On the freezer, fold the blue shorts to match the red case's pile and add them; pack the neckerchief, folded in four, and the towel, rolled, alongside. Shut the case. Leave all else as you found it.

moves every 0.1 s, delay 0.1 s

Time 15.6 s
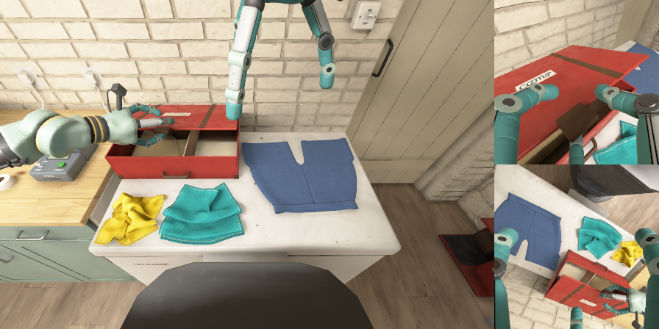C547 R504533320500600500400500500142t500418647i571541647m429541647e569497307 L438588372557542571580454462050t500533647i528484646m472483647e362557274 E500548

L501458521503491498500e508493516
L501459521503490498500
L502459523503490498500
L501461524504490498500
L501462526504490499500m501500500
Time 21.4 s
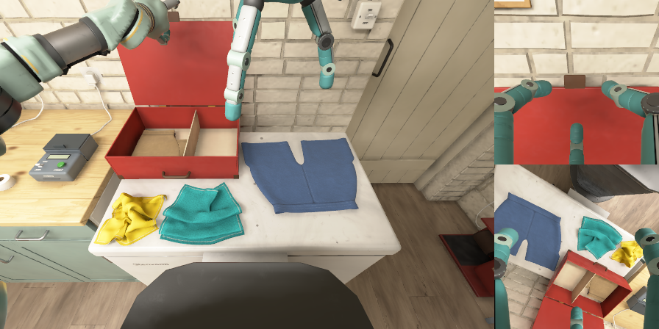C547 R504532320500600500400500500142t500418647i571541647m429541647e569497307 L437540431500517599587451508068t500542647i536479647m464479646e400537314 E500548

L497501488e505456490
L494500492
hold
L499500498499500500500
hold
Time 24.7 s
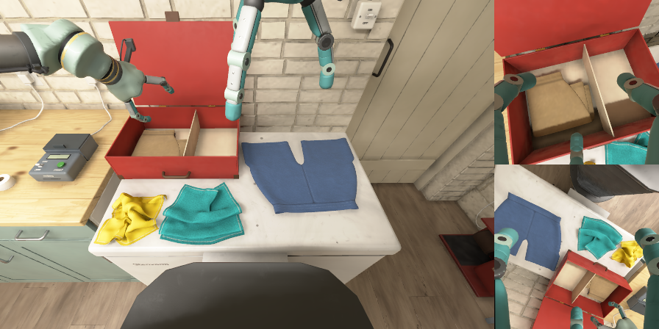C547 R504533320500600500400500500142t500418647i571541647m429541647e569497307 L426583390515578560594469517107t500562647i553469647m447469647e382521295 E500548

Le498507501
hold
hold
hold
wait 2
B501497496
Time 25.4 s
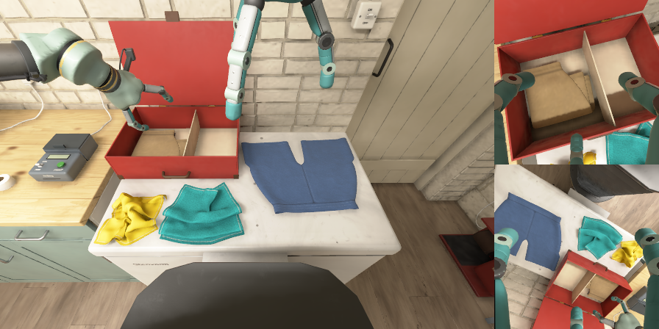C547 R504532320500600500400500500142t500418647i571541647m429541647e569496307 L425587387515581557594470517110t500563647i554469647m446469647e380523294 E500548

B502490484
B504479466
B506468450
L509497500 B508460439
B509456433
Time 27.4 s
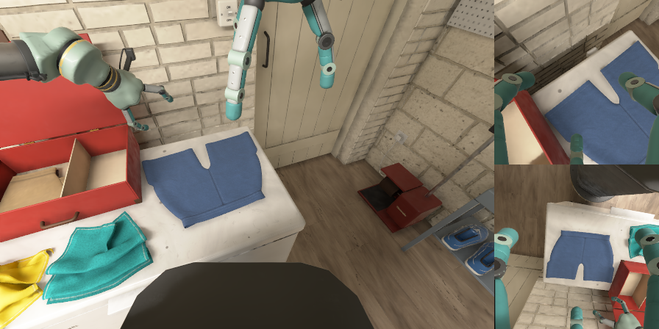C547 R504532320500600500400500500142t500418647i571541647m429541647e568496307 L425586387515581557594471517110t500563647i554469647m446469647e380523294 E500548

hold
hold
R498503499500497500500t500502500i499499500m501499500 L502499498499499501500t500495500i499501500m502501500
R492507499500495500500t500510500i492495500m508495500 L501499497498499501500t500487500i491505500m509505500
R485512500500491500500t500512500i490494500m510494500 L499500496496498502500t500486500i490506500m510506500
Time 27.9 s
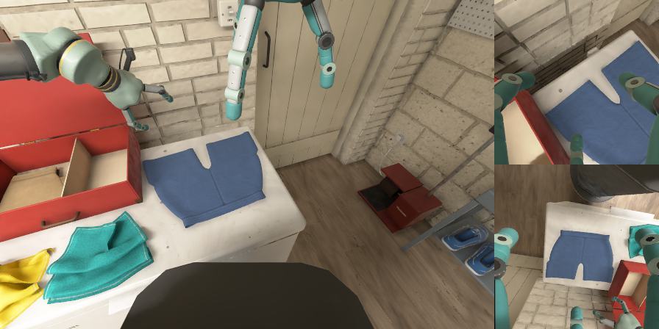C547 R504533320500600500400500499142t500419647i571541647m429541647e569497307 L425587387515581557594471518109t500562647i554469647m446469647e381523294 E500548

R480516501500488500500t500511500i491495500m509495500 L498501495494497503500t500491500i490506500m510506500
R476521502500485500500t500507499i491495499m509495499 L498503494493496504500i490506500m510506500
R475524502500483500500t500506500i491495500m509495500 L499504494492496504500t500499500i489506500m510506500e510499509
R474526502500482501500t500505500i491495500m509495500 L499506493492496504500t500497500i489506500m510506500e509502510
R475527502500482501500t500506500i490494500m510494500 L499506493492496504500t500491500i489506500m511506500e509505511
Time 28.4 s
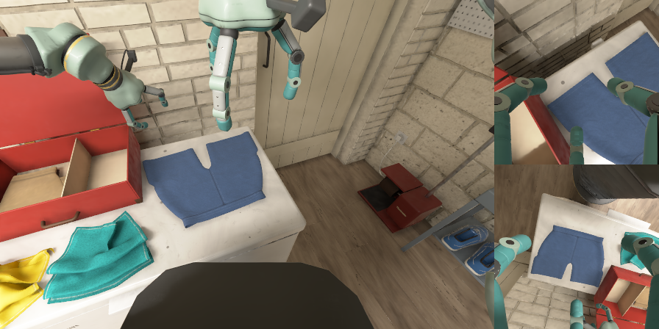C547 R495540321501600500402501482114t500434647i556532647m444532647e562500311 L424588385509586551594476524078t500549647i540477647m460477647e383521296 E500548

R475528502500483501500t500507500i490494500m510494500 L498507493492496504500t500488500i489506500m511506500
R475529502501483500500t500508500i490494500m510494500 L498508494492496504500t500488500i489506500m511506500
R476529501501483500500t500508500i490494500m510494500 L498509494492496504500t500487500i494503500m509505500
R477530501501482500500t500508500i490494500m510494500 L498510494492496505500t500487500i495503500m505503500
R478531501500482501500t500508500i490494500m510494500 L498511494492495505500t500497499i495503499m504502499
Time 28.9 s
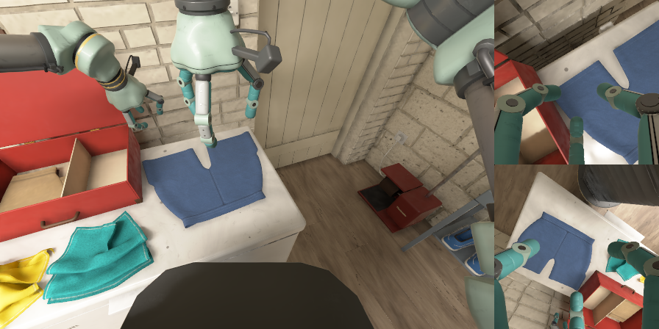C547 R484552323501600500409500458085t500444647i542524647m458524647e553507316 L423592383502591541594484531045t500534647i525486647m475486647e386521299 E500548

R478532502500482501500t500508500i489494500m511494500 L497512494492495505500t500490496i484509494m515509494
R479532502500482501500t500511500i489494500m511494500 L498512495492496504500t500496499i496502499m504502499e512509513
R479532502500482500500t500512500i495497500m505497500 L497512495492496504500t500489497i491505496m510506496e511512513
R480533501500483500500t500512500i495497500m505497500 L497513495492496504500t500502502i507496503m493496503
R480534501500483500500t500512500 L497513495492496504500
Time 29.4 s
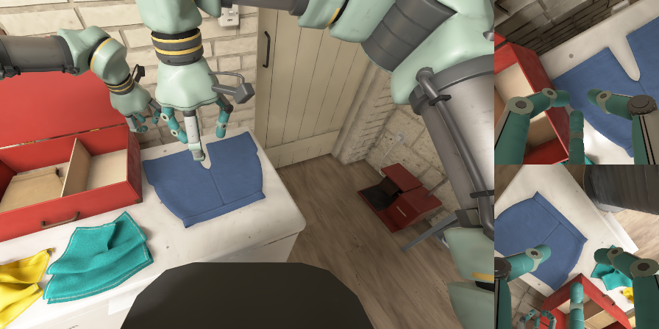C547 R475565324500600500423500436053t500459647i527516647m473516647e544515319 L421597381494595529592494538022t500522645i515491644m485491644e391522303 E500548

R482535501500483501500t500503499i494497498m506497498 L497514495492496504500
R482535501501482501500t500511496i484491493m516491493 L498514495492496504500
R483535501501482501500t500502499i498499499m502499499 L497515495492496505500
R483536501501482500500t500510498i491495497m509495497 L497515495492495505500e515513514
R484536501500483500500t500498502i508505503m492505503 L497515495492496504500e513516513
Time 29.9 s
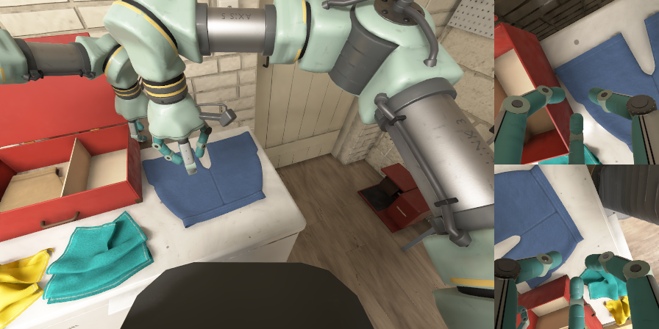C547 R467580325500600500441500419027t500473644i516509643m484509643e537524321 L419604379487598518590504544033t500525646i521488647m479488647e396525308 E500548

R485537501500484500500t500499502 L497516495492496503500e512518512
R485538501500487501500m492504503 L496517495493498503500e511517511
R486539501500489500500 L496518495494499502500
R487539501500491500500 L496519495495500502500
R487541501501492500500 L496520496495501501500
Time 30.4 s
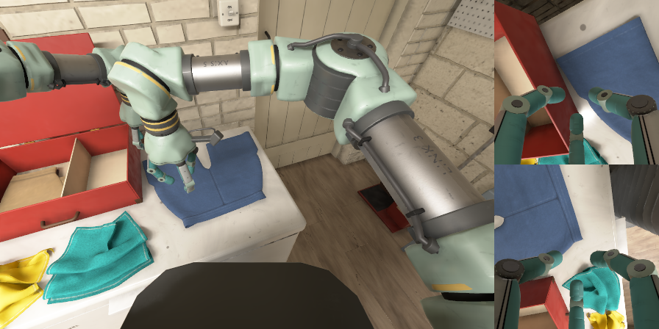C547 R460596326500600500460500408039t500472647i524514646m476514646e530534322 L417612377482598506587513547033t500525647i521488647m479488647e400531312 E500548

R488542501501492501500i500500501 L496523495495501501500
R488543500500492501500 L496524496495501501500
R489544501500492501500 L496526495495501502500
R490545500500492500500 L496526496495501502500
R491544500501492500500 L496526496495500501500
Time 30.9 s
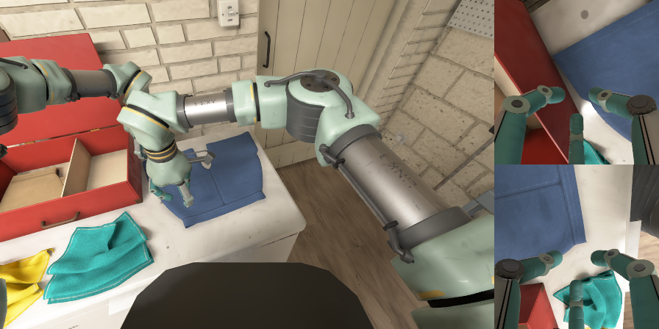C547 R454614327500600500471500404040t500472647i524514647m476514647e524546322 L415622376480598499588518545033t500525647i521488647m479488647e402537315 E500548

R492541500501492500500 L496524496496500501500
R494534500501494500500 L496520496497500501500e506524505
R496527500500495500500 L497515496497501501500e506522505
R498516499 L499509497
hold
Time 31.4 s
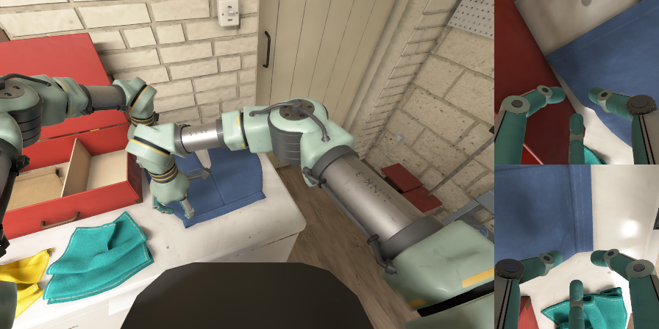C547 R451631327500600500481500402040t500472647i524514647m476514647e519556320 L413631374479598493588522543033t500525647i521488647m479488647e405545316 E500548

hold
R501499499
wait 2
R501501499 L500501499
R501504499 L499504499
R501507500 L498508499
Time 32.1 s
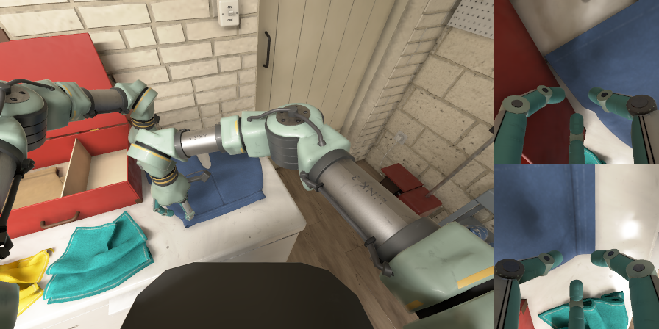C547 R450633327500600500482500402040t500472647i524514647m476514647e519558319 L413633374479597492588523542033t500525647i521488647m479488647e405547317 E500548

R501510500 L498511499
R501512501 L497513499501500499500
R501514500 L496515499
R501514501 L496515499
R501514500 L496514499
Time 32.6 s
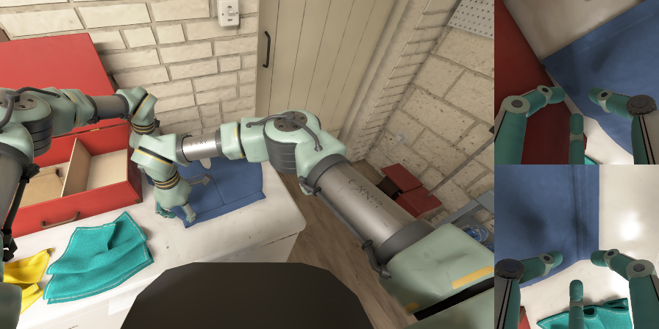C547 R450637328500600500482500402040t500472647i524514647m476514647e518561319 L411638375479598493588522542033t500525647i521488647m479488647e405551317 E500548

R501514501 L497512499
R501513500 L498509499
R501510500
R501507500
R501504499 L501499498
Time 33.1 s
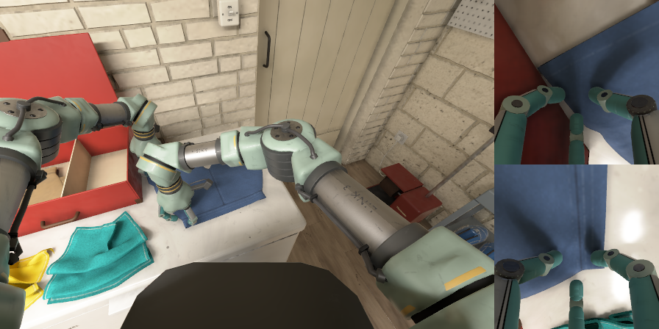C547 R450644329500600500482500402040t500472647i524514647m476514647e517565318 L410643375480598493588521543033t500525647i521488647m479488647e405555317 E500548

hold
R501500499
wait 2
R501502499i501500500 L500501498
R501503499 L500502498
hold
L500502498500500500500
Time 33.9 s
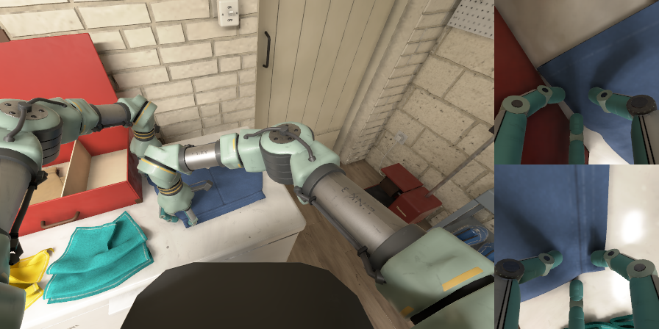C547 R450645329500600500482500402040t500472647i524514646m476514647e517566318 L410644375480598493588521542033t500524646i521488647m479488647e405555317 E500548

Lt500501501
hold
L500501498
Lt500502502
Rt500503499i498498500m504498499 Lt500499500i497502499m503502499
Rt500509497i490494496m512494495 L500501498t500495498i491505496m509505496
Rt500517493i480488490m521488489 L501502498t500488495i483510492m517510492
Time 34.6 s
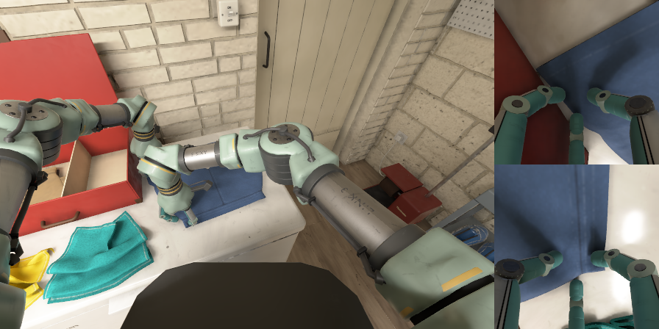C547 R450645329500600500482500402037t500473646i523514646m477513646e516566318 L410644375480598493588520542030t500522646i520488646m480488646e405555317 E500548

R502502499t500524488i472484483m528484482 Lt500483492i478513487m522512487
Rt500521489i476486484m523486484 L502499499t500481490i477513484m523513484
R503498499t500514494i484491491m516491491 L503498499t500487494i485509490m515509490
Rt500514494i484492490m517491490 Lt500495499i491504497m509504497
Ri483491489m518491489 L503498499t500510506i509493507m491493507
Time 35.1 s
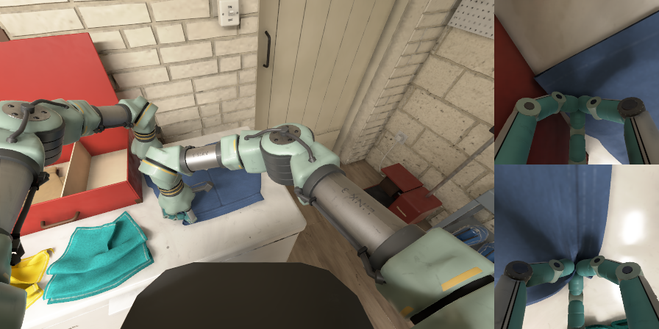C547 R450646329500600500482500402003t500488641i508504640m492503639e517567317 L410645375480598493588521542000t500509641i506498639m495498639e406556317 E500548

Rt500517491i481490487m520490487 Lt500502502i500499502m500499502
R502499499t500516492i483490489m518491488 L502498499t500505504i507494505m493495505
Rt500518490i481489487m520489486 L502499498t500498500i499500500m501500500
Rt500518490 L503499498t500501502i503498503m497498503
Rt500519489i480488484m522488484 Lt500500501i499500500m501500500
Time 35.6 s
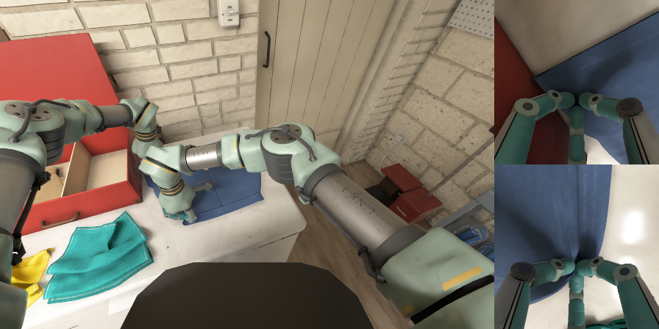C547 R451645329500600500482500402002t500489643i507504641m493504641e517566318 L411645375480598493588521542007t500511644i510494644m490494644e406556318 E500548

R503500499 L503499499t500491496i488507493m512507493
Rt500519488i479487483 Lt500482490i476514482m524514482
Rm522487482 L502499499t500480487i474515479m526515479
L502499499i477513481m523513481
R502500500 L503498499t500504504i504497505m496497505
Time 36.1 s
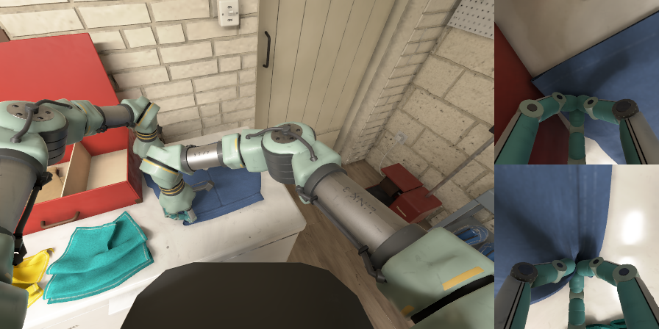C547 R451645329500600500482500402002t500489644i506505642m493504642e518566318 L411645375480598493588521542000t500507643i505497642m495497642e407556318 E500548

Lt500503504i503498505m497498505
Lt500502503i501499503m499499503
R502500499 Lt500498502i497502501m502502501
Lt500497501i496503500m504503500
L501500498t500496501i496503500m504503500
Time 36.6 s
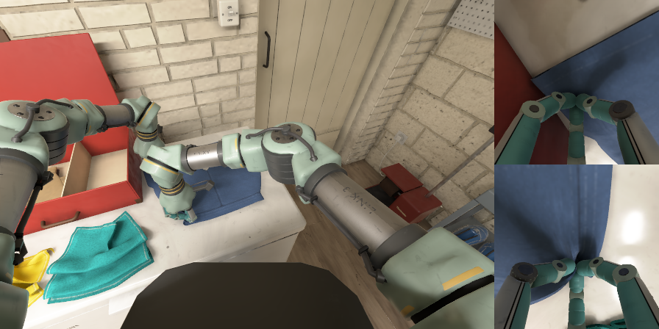C547 R451645329500600500482500402002t500489644i506505642m493504642e518566318 L412645376480598493588521543000t500507646i507495647m492495647e407556318 E500548

Lt500495500i494504499m506504499
R502498499 L500499498t500494500i493504499m507504499
R502494500 L501495498t500492496i489507493m511507493
R503490500 L501491498t500481488i475515481m525515481
R503487500m522487482 L502486499t500472480i465522468m535522468
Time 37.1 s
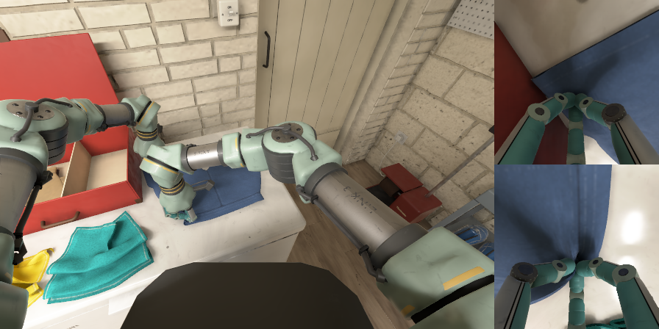C547 R451645329500600500482500402001t500489644i505505641m493504642e518566318 L412644376480598493588521542000t500505648i506495649m494495649e407555318 E500548

R504485499t500520488 L503481499t500470479i464522466m536522466
R504484499i481487484 L505479499m535522467
R504487499 L505482498i465522467
R503492499m523487482 Lm535522467
R502496499 Lt500500499i498503498m502503498
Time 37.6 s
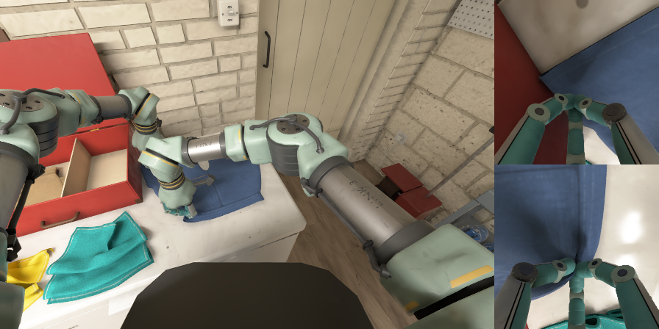C547 R452640330500600500482500402000t500489644i504504641m493504642e520562319 L413638376480598493588521542000t500504647i505495648m495495648e406551318 E500548

hold
Lt500500499
Lt500493496i491506494m509506494
Lt500491496i488507493m512507493
Lt500494497i492505495m508505495
Lt500496498i495503497m505503497
Lt500497498
hold
Lm506503497
Lt500496497i494504496m506504496
hold
Lt500495498i493504496m507504496
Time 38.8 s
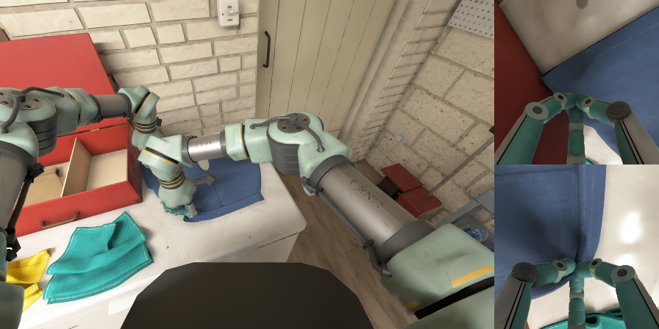C547 R452639330500600500482500402000t500489644i504504641m493504642e520562319 L413637376480598493588521542000t500507647i506496648m494496648e406550318 E500548

L501500498t500495498
L501502498
L502506498
L502509499
L502511499
L502512499i494503496m506503496
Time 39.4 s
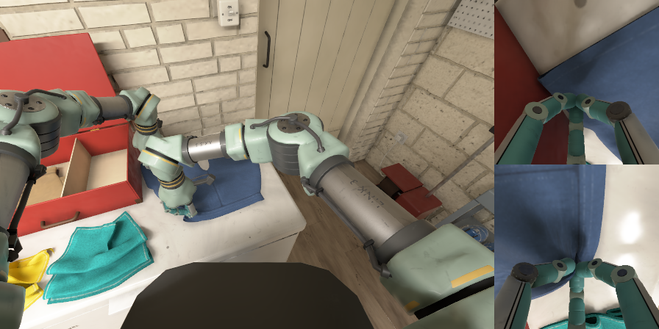C547 R452639330500600500482500402000t500489644i504504641m493504642e520562319 L413639376480598493588521542000t500506647i506496648m494496648e407552318 E500548

L502511499
L502510499
L503507499500500499500t500496498m506503497
L506503500501500498500
L509500501t500489495i486508493m514508493
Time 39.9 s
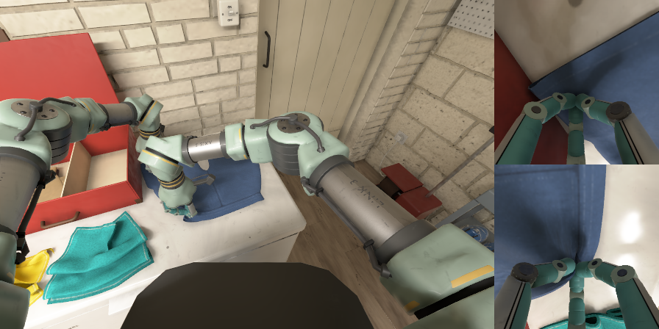C547 R452639330500600500482500402000t500489644i504504641m493504642e520562319 L414644376480598493588521543000t500506647i507495647m494495647e409556318 E500548

L512499503501500497500t500480489i474515482m526515482
L515499504501500496500t500472481i465521469m535521469
L517499505502500495500t500472481i465522468m535522468
L518499505502500495500
L519498505502500495500t500472481
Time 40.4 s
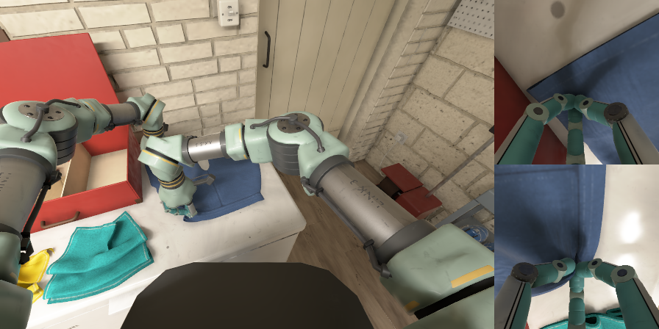C547 R452639330500600500482500402000t500489644i504504641m493504642e520562319 L418645378485599494589516543000t500503646i505495648m495495648e410557319 E500548

L519499505502500495500
L518499505502500496500
L516499504502500496500
L513499503
L509498502501501497500t500475483i468521471m532521471
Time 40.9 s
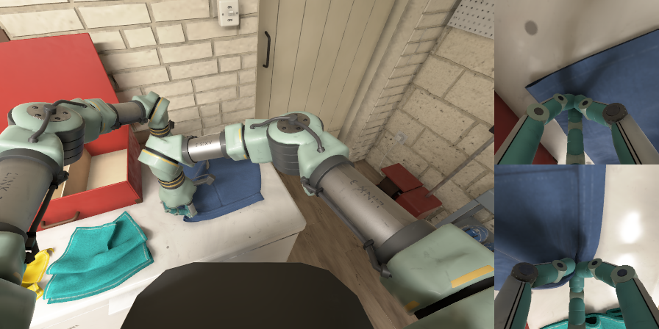C547 R452639330500600500482500402000t500489644i504504641m493504642e520562319 L425645381491600497590509543000t500503647i505495648m495495648e413558320 E500548

L505496500500504498500t500487491i480514484m519514484
L502492498500508498500t500503498i498503496m502503496
L500488497500513499500t500510499i506498498m494499498
L499487497500516499500t500506500i504499499m496499499
L498487497500519499500t500509501i507496500m493496500
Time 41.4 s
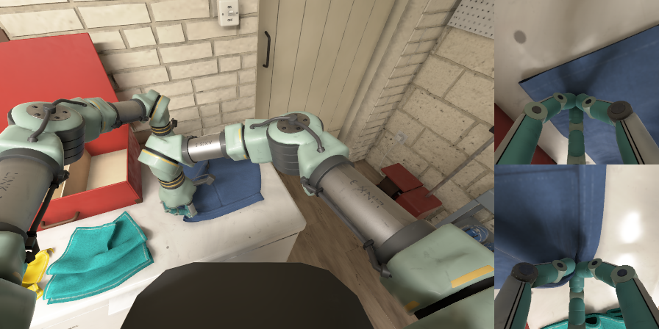C547 R452639330500600500482500402000t500489644i504504641m493504642e520562319 L427643382494600498593506536000t500508646i507496647m493496647e412557320 E500548

L497490497499520498500i506497501m494496501
L497492497499521498500t500506500i506497500m494496500
L497494497500521499500t500505500i506497500m494497500
L496495497500521499500m496498500
L496495496500521499500t500505500i504497500m496498500
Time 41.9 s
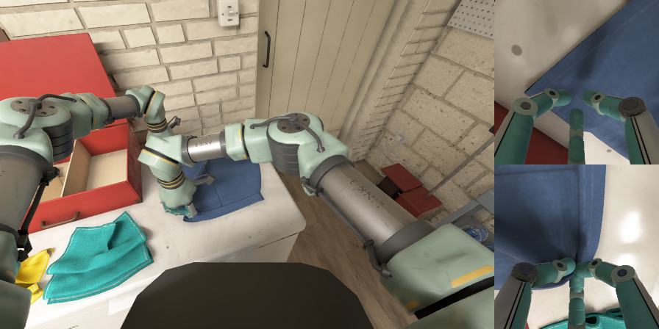C547 R452639330500600500482500402000t500489644i504504641m493504642e520562319 L426640382496600499600504509019t500518647i515491647m485491647e409555319 E500548

L496496496500521499500t500503500i503498500
L496496496500522499500t500504500i504498500m496498500
L495496496500521499500
L495496496500521498500t500504500i504498500m496498500
L495497495500521498500
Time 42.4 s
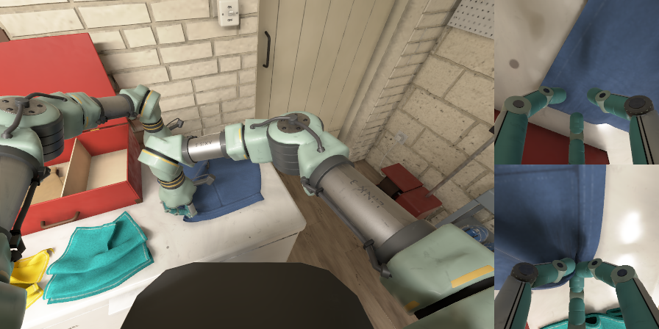C547 R452639330500600500482500402000t500489644i504504641m493504642e520562319 L424639381497600500598503478031t500524647i521488647m480488647e406554318 E500548

L495497495500521498500t500504500i503498500m497498500
L495498495500520499500
L495498496500517499500i502499500m498498500
L496498496500514499500t500501500
L498498497500510499500
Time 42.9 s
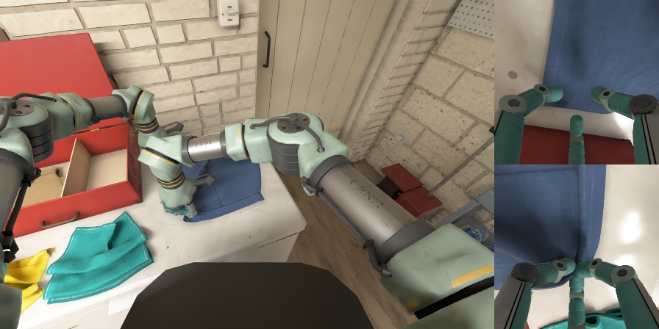C547 R452639330500600500482500402000t500489644i504504641m493504642e520562319 L422638380499600500587500451040t500528647i524486647m476486647e403553316 E500548

Lm499500500
hold
hold
hold
L499500498
L497502498
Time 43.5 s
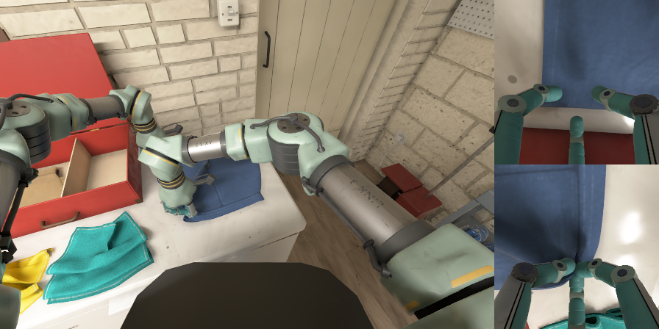C547 R452639330500600500482500402000t500489644i504504641m493504642e520562319 L421638379501600500583500444042t500529647i525486647m475485647e402553316 E500548

L495504499
L495506499
L495508499
L496510499
L498510499
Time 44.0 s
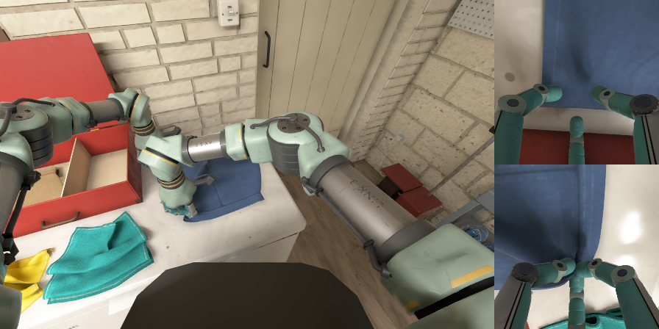C547 R452639330500600500482500402000t500489644i504504641m493504642e520562319 L419641380501600500583499444042t500529647i525486647m475485647e402555315 E500548

L499510499
L501508498
L501506498
hold
hold
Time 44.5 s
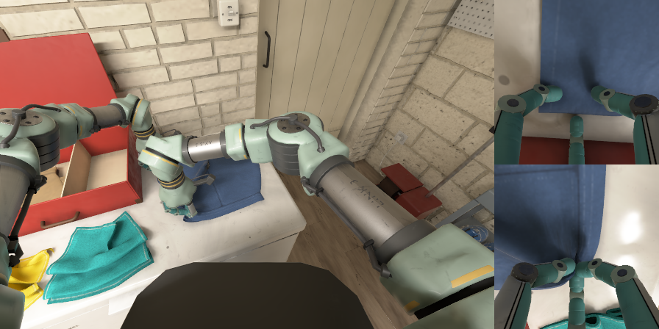C547 R452639330500600500482500402000t500489644i504504641m493504642e520562319 L418645380501600500583500444041t500528647i524486646m475486647e403558316 E500548

R501499499 Lt500501500
L501502498500500501500
hold
Li501499501
Li502499501
hold
Lt500498499i497502499m505503498
Lt500491497i489507496m513507495
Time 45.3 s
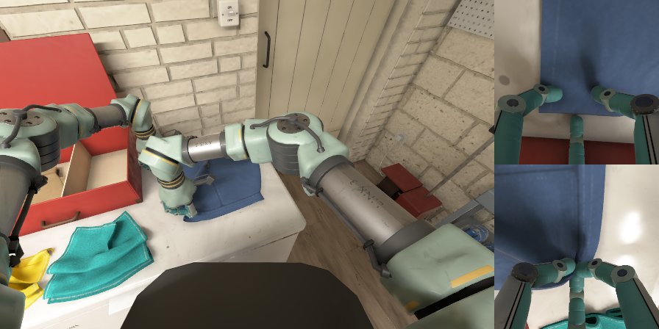C547 R452639330500600500482500402000t500489644i504504641m493504642e520562320 L418645380500600500583500444041t500529646i524486646m475486647e403558316 E500548

Lt500485494i481511491m519511491
Lt500485494i482511491m518510491
Lt500492498i490506496m509505496
Lt500499502i500500502m500500502
L501497498t500502503i503497504m496497504
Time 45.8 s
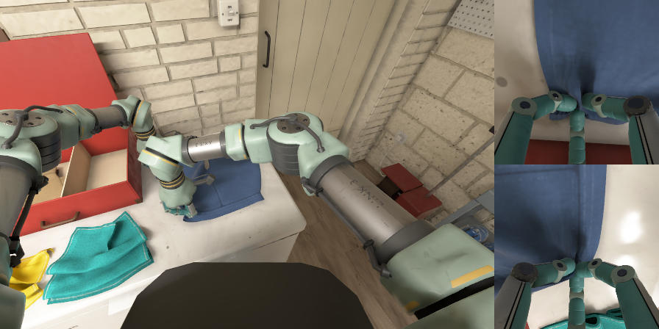C547 R452639330500600500482500402000t500489644i504504641m493504642e520562319 L418646380500600500583500444006t500515642i508496639m492496639e404559316 E500548

Lt500503503i504497504m496497504
Li504497503m496497503
Lt500505502i506497503m495496503
Lt500507502i508495503m492495503
Lt500508502i509495502m492495502
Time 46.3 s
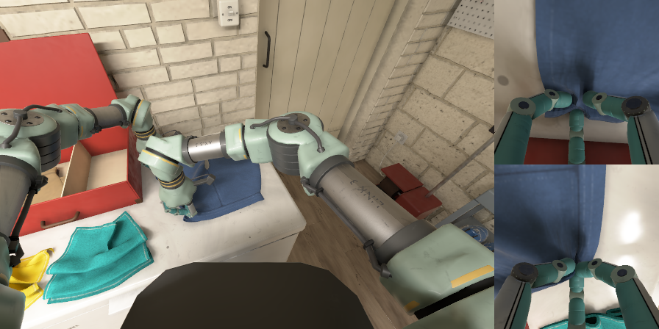C547 R452639330500600500482500402000t500489644i504504641m493504642e520562319 L418645380500600500583500444018t500518645i514492644m486492645e403558316 E500548

Lt500507502i508496502
Lt500506502i507496502m495498501
Lt500500501i499501500m502502499
R501499499 L502501498t500494498i491505497m510506496
Lt500488495i484510493m517510492
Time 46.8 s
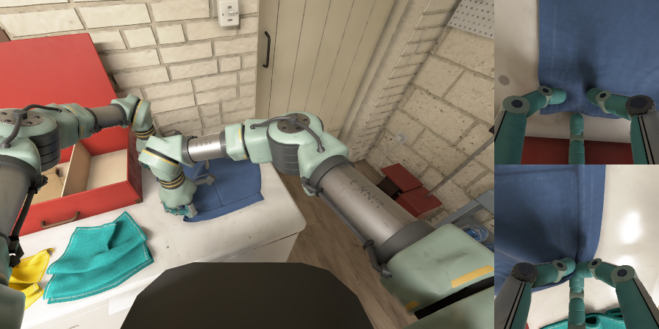C547 R452639330500600500482500402000t500489644i504504641m493504642e520562320 L418645380500600500583500444029t500522646i519489646m480489646e403558316 E500548

Lt500487494i483510491m517510491
Lt500493497i491506495m509505496
Lt500499501i499500501m501500501
Lt500500502m500499502
Lt500501502i500499502m499499502
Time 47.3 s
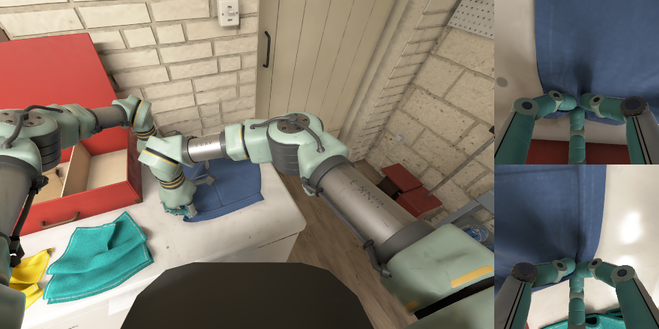C547 R452639330500600500482500402000t500489644i504504641m493504642e520562319 L418646380500600500583500444006t500513643i509496642m492496641e404558316 E500548

Lt500496499i495502498m505502498
Lt500496499i495502498m505502498
L502499498t500492497i490505495m510505495
hold
Lt500486492i483510488m518510488
L501499499t500484491i480511486m520511486
L502499499t500481489i477512482m523512483
Li477512482m524513482
Lt500481488i476513481
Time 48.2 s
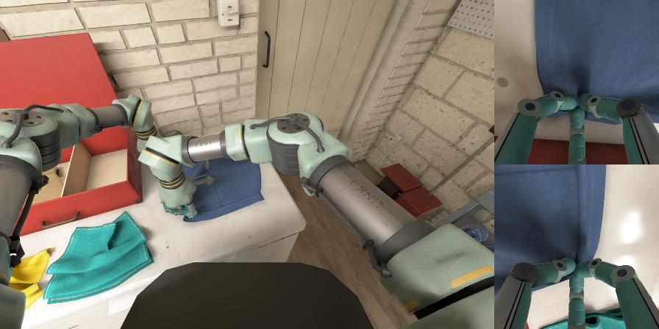C547 R452639330500600500482500402000t500489644i504504641m493504642e520562319 L419645380500600500583500444003t500511644i508496643m492496643e404558316 E500548

Lt500481488m524513481
hold
hold
L502499499
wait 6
L501497498
L502493498
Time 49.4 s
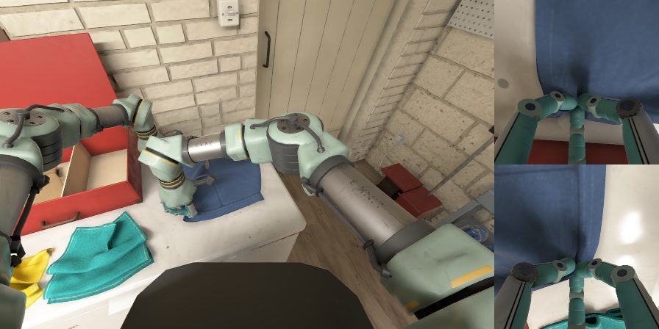C547 R452639330500600500482500402000t500489644i504504641m493504642e520562319 L419645380500600500583500444003t500511644i508496643m492496643e404558316 E500548

L502488499
L503483499
L504481499
L505480499
L504483499
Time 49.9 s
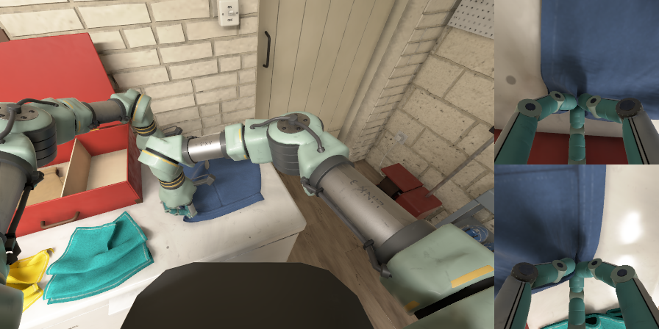C547 R452639330500600500482500402000t500489644i504504641m493504642e520562319 L420641380500600500583500444003t500511644i508496643m492496643e403556316 E500548

L503488499
hold
hold
hold
R502497499 L502493499
R502495499 L503488499501500500500
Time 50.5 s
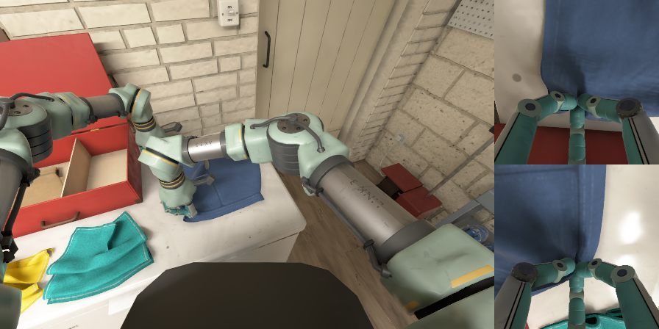C547 R452639330500600500482500402000t500489644i504504641m493504642e520562319 L420638380500600500583500444003t500511644i508496643m492496643e403553316 E500548

R503492500 L504482500502500501500
R504490500 L505477501503500501500
R505489501 L506473502503500501500
R505488501 L508471502503500501500
R506488501 L509471503503500501500
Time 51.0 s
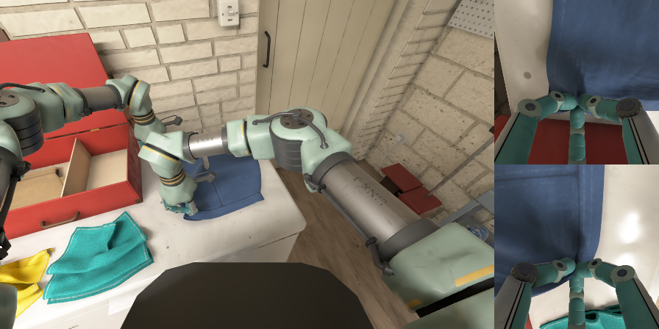C547 R453636330500600500482500402000t500489644i504504641m493504642e521560320 L422630382499600503583502444003t500511644i508496643m492496643e402549315 E500548

R506489501 L510472504503500501500
R507489502500499501500 L512473505504500501500
R507490502499499502500 L513473506504500502500
R508490503499498503500 L515474506504500502500
R509491503 L517475507504500502500
